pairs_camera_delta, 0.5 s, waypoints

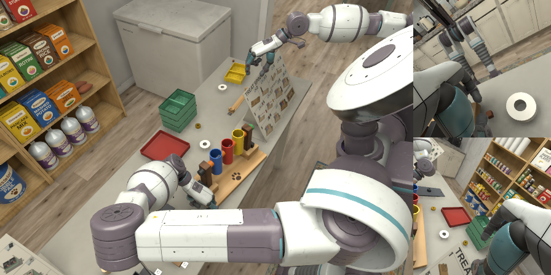R 217 -293 1222, -15 67 73, -98 -2 -18, 26, tips 21 26 153, 22 90 155, 9 54 93. L -11 299 1155, 11 66 74, -93 -20 32, 13, tips 24 -35 133, 26 -81 135, 8 -54 93. Base. Camera 1907, -6 -65 -76

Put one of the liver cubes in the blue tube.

R: position x=+0 y=+0 z=+0 thumb thumb_x=+0 thumb_y=+0 thumb_z=+0 index index_x=+0 index_y=+0 index_z=+0 middle middle_x=+0 middle_y=+0 middle_z=+0 | L: position x=+3 y=+25 z=+29 rotation rx=+0.1 ry=+1.0 rz=+1.1 grip=+1 thumb thumb_x=+0 thumb_y=+1 thumb_z=+0 index index_x=+0 index_y=+0 index_z=+0 middle middle_x=+0 middle_y=+0 middle_z=+0 | base forward=+0 left=+0 turn_left=+0.0
